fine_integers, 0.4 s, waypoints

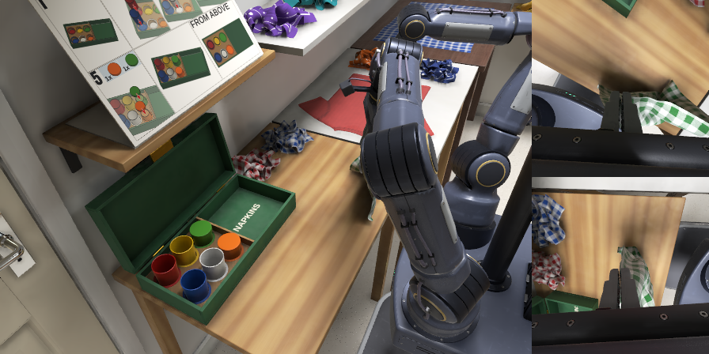R 338 -238 242, 24 1 -97, -97 -11 -24, 2. L 311 -32 244, 23 0 -97, 42 -90 10, 3. Base. Camera 93 744 802, 42 -65 -64, -87 -49 -8
33782,-23758,24170,-22096,19769,-2533,222,31136,-3152,24391,29952,6824,3519,291,0,0,0

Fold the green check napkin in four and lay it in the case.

30839,-25082,27881,-21014,20588,-2758,488,30412,-3932,28133,30488,4535,3934,575,0,-5,0
